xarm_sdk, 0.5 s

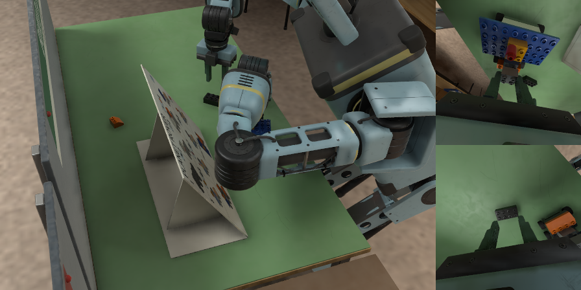R 417 -222 90, -1 0 -100, -88 47 0, 41. L 332 -77 104, -6 -47 -88, 99 -11 -1, 30. Base. Camera 495 1019 981, -5 -73 -69, -100 6 1
right.set_servo_cartesian([417.0, -221.6, 90.2, 179.7, -0.2, -117.9])
right.set_gripper_position(320)
left.set_servo_cartesian([331.6, -77.4, 104.0, -179.6, 28.2, 83.7])
left.set_gripper_position(235)
base.move(0.0, 0.0, 0.0)

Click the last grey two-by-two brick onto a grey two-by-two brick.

left.set_servo_cartesian([332.1, -76.5, 95.4, -179.6, 28.2, 83.8])
left.set_gripper_position(0)
base.move(-0.1, 0.0, 0.0)
